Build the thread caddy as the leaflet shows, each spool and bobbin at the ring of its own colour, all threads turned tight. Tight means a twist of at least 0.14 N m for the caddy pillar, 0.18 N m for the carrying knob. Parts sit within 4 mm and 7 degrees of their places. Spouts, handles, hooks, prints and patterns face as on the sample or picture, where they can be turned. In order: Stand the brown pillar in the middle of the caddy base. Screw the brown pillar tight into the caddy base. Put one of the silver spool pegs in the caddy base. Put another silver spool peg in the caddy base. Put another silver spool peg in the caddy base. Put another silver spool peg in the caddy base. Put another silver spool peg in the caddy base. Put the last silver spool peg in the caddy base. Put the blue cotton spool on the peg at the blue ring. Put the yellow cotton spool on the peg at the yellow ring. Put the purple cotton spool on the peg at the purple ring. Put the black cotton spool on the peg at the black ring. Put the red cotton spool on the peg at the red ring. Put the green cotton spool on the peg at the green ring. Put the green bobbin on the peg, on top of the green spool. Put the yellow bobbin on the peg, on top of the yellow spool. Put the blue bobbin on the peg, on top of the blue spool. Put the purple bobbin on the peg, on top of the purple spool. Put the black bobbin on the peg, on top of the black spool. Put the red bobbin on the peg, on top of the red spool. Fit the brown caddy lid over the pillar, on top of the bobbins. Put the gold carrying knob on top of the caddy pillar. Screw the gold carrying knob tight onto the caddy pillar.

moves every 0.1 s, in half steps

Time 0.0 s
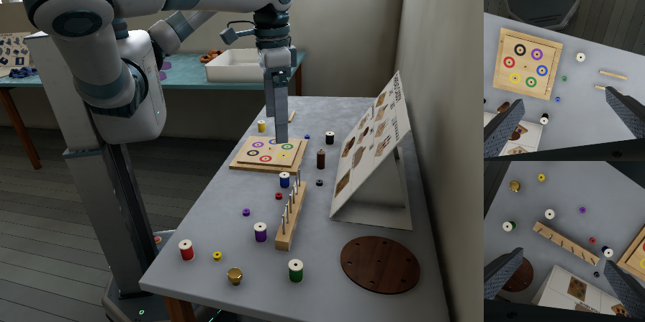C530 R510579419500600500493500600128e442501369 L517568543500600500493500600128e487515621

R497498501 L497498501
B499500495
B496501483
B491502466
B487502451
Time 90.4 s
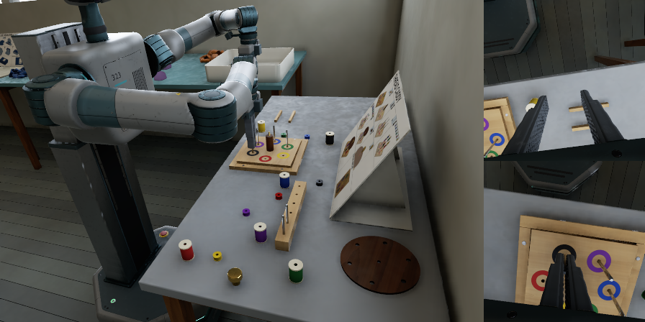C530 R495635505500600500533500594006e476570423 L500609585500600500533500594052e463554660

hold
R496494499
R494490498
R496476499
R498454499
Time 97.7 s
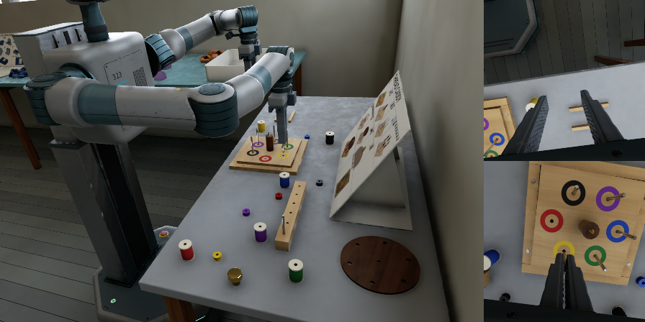C530 R520629496500600500533500594004e476567423 L500609585500600500533500594052e462554660

R498500499
hold
R498502499
R496508499
R494516498
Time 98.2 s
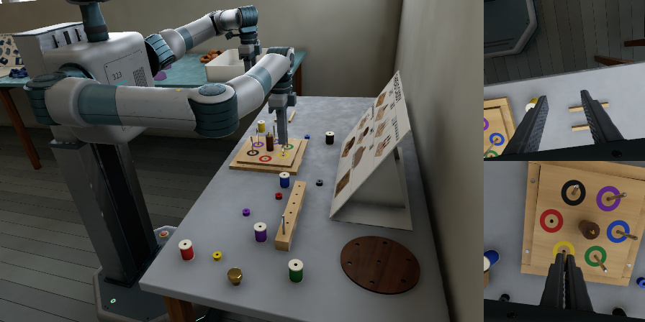C530 R520630496500600500533500594004e476567423 L500609585500600500533500594052e462554660

R494524498
R496528499
R498530499
R498532499
R498538499
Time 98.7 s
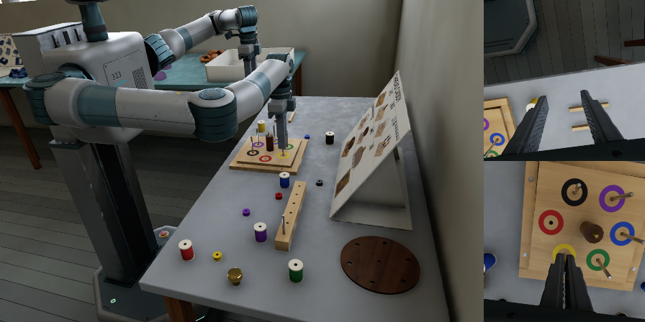C530 R520634496500600500533500594004e476570423 L499609585500600500533500594052e462554660

R499536497
hold
hold
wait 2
R498512499
R498504499500500500514
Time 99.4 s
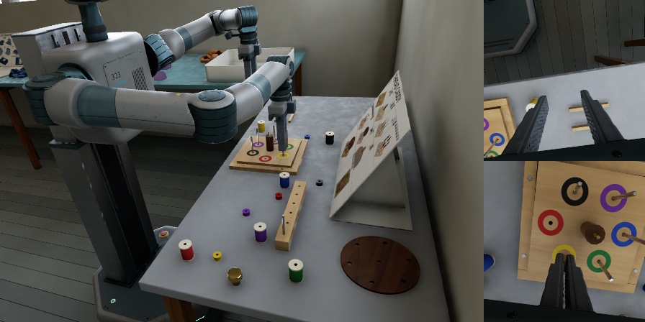C530 R520635496500600500533500594004e476571423 L500609585500600500533500594052e463554660

R498502499
hold
hold
hold
hold
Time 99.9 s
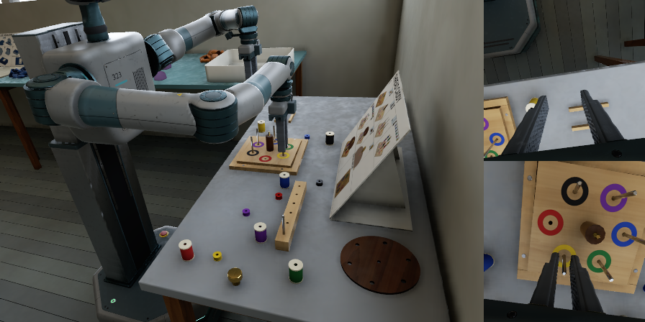C530 R520636496500600500533500594018e476571424 L500609585500600500533500594052e462554660

hold
hold
R496492499
R496476499
R498454499
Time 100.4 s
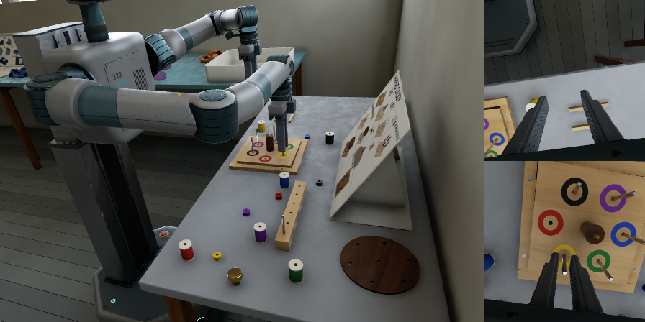C530 R520634496500600500533500594018e476570423 L500609585500600500533500594052e462554660

R499422497
R498398495
R496398482
R493418461
R490450428
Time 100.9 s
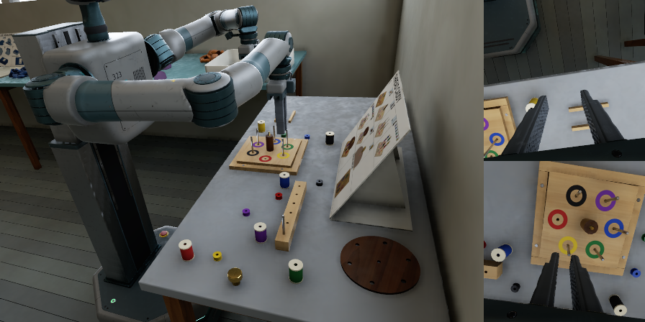C530 R520617493500600500533500594018e476560421 L500609585500600500533500594052e462554660

R487476395500500500504
R485492371
R484498358
R483500353
R482502351
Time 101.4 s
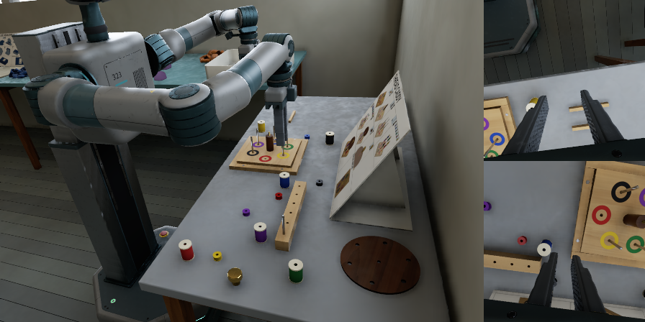C530 R517615467501600500533500594022e468559401 L500609584500600500533500594052e462554660

R483502349
R483502349
R483502349
R482502351
R482502351
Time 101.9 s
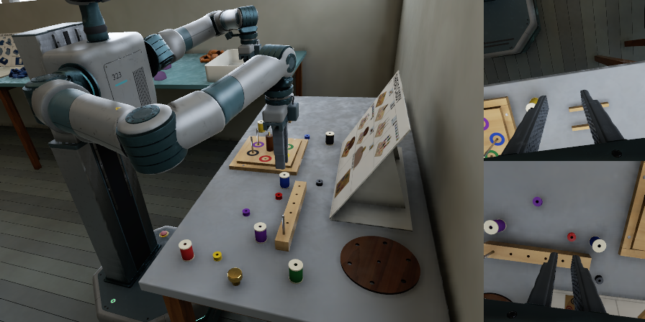C530 R514616437500600500533500595022e453561381 L500609585500600500533500594052e462554660

R483502349
R484502350
R484502352
R485504367
R487510384
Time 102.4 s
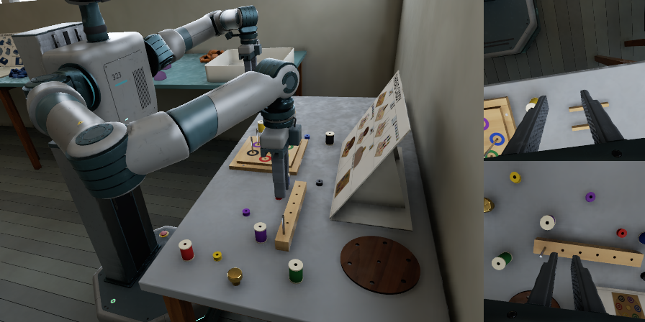C530 R511617408500600500533500595022e438562367 L500609585500600500533500594052e462554660

R489520419
R492530450
R496526477
hold
hold
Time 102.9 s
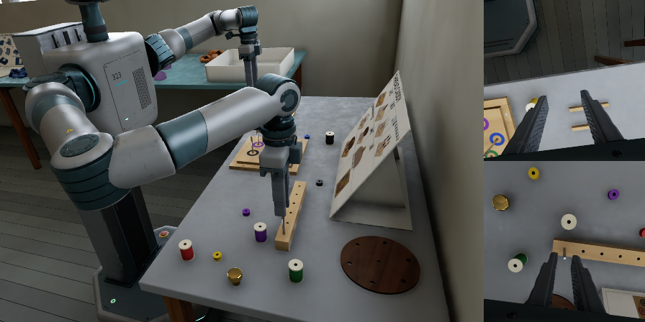C530 R510621400500600500533500594022e433564363 L500609585500600500533500594052e462554660

hold
hold
R498518499
R500536500
R498558499
R498566499
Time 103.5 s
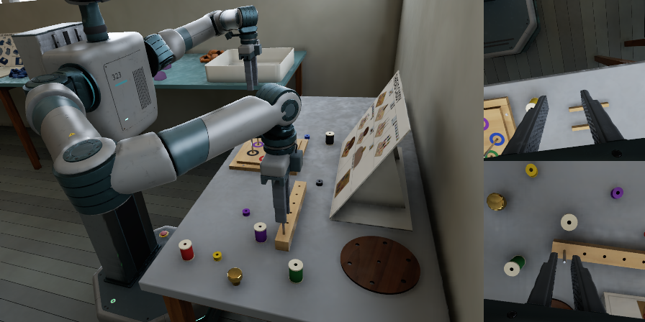C530 R510627400500600500533500594022e433566363 L500609585500600500533500594052e462554660

R498558499
R497544501
R498526499
hold
hold
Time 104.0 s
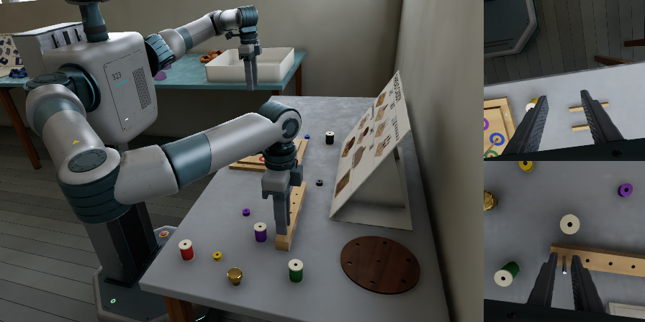C530 R510635400500600500533500594022e433571363 L500609585500600500533500594052e462554660

R498498499500502500478
hold
hold
hold
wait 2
R498480499
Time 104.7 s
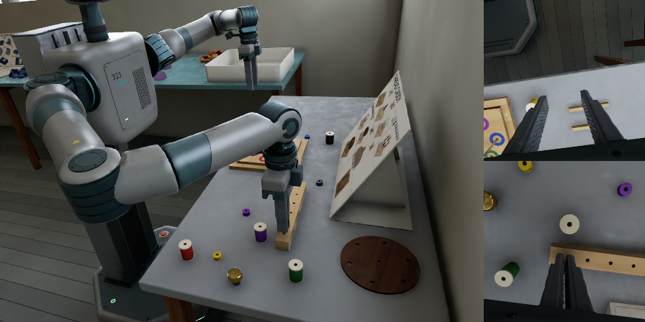C530 R510635400500600500534500594004e433571363 L500609585500600500533500594052e462554660

R497458501
R496434505
R495422513
R495432537
R494452564e527472518
